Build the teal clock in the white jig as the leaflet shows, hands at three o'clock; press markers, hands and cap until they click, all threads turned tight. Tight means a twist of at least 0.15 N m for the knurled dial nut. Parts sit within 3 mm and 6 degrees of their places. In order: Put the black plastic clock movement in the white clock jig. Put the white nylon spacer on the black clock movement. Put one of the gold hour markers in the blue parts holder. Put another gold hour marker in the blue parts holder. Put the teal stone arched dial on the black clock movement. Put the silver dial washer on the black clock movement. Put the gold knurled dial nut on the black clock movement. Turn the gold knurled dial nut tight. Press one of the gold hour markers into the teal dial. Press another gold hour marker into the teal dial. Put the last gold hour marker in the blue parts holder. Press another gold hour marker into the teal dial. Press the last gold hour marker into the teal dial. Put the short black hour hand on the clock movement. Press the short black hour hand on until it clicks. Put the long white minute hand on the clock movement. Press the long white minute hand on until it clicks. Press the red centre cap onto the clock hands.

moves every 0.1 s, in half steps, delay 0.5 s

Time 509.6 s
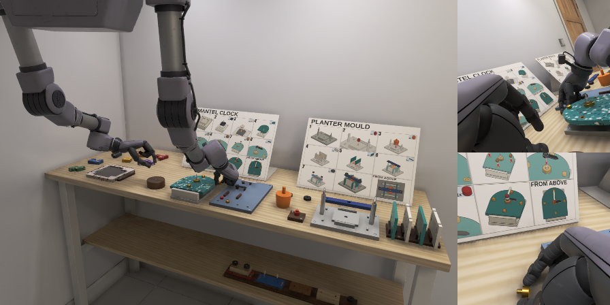C517 R495627561469586540587509549007t516528625i521556626m505543574r489540566l473538559e466538467 L425607560564576490426559468006t515468624i522439625m505456574r489460566l473462559e362537497

Rt500514496r500500497
Rt500515496i499491496m500500497l500500497
Rm500500497r500500497
Rm500500497r500500497l500500498
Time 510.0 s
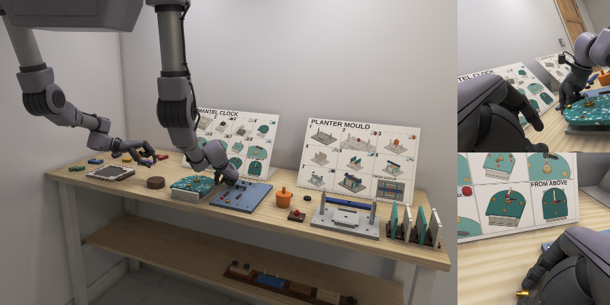C517 R495627561469586540587509549005t516528626i521554626m505543574r489540566l473538559e466538467 L425607560564576490426559468006t515468624i522439625m505456574r489460566l473462559e362537497

Rm500500497l500500498
Rm500500497r500500497l500500498
hold
R500500500m500500497r500501497l500501498
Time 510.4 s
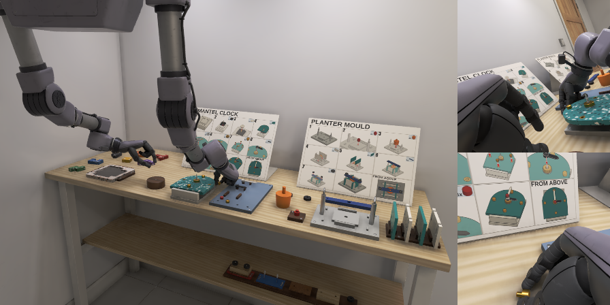C517 R495627561469586540587509549004t516529625i521552625m505544571r489540563l473538557e466538467 L425607560564576490426559468006t515468624i522439625m505456574r489460566l473462559e362537497

R500498500
R500496500
R503494499m500501498r500501499l500501498
R503494499t502511497i500492497
R500494500t503507498i500494498m500501500r500501500l500501499
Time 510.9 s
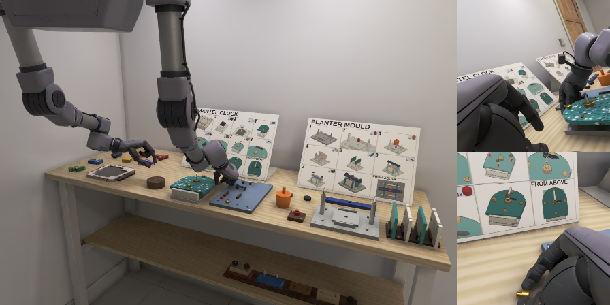C517 R495627561469586540587509549004t516529625i521552625m505544566r489540559l473538554e466539467 L425607560564576490426559468006t515468624i522439625m505456574r489460566l473462559e362537497

Rm500500502r500500502l500500501
Rm500499503l500500502
Rt502507499i499492498m500499503r500500503l500499502
hold
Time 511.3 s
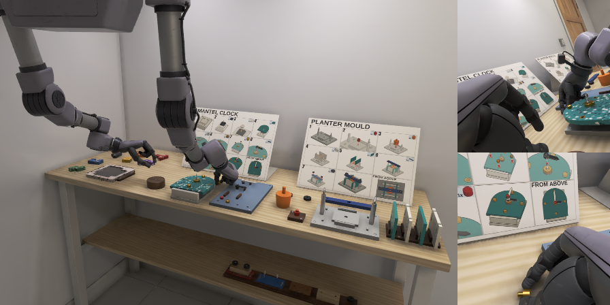C517 R495626561470587540587508549003t514531625i521553625m505544563r488541557l472539552e465539467 L425606560564576490426559468006t515468624i522439625m505456574r489460566l473462559e362537497

R500498500
R502490501
R501480498
R501472494498498496500
